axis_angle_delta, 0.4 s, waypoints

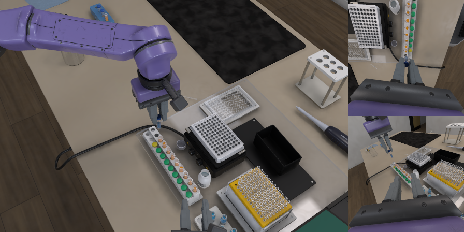R 528 -95 165, 47 80 -37, 85 -53 -6, 28. L 583 143 159, 0 0 -100, -99 14 0, 13. Camera 361 -298 806, 31 52 -80, 85 -53 -1

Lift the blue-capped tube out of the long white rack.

right position: 1.8 0.8 -1.3; rotation: 0.64 -0.70 0.31 6.3
left position: 0.0 -9.0 0.6; rotation: 0.00 0.00 -1.00 35.6; gripper: 0.8
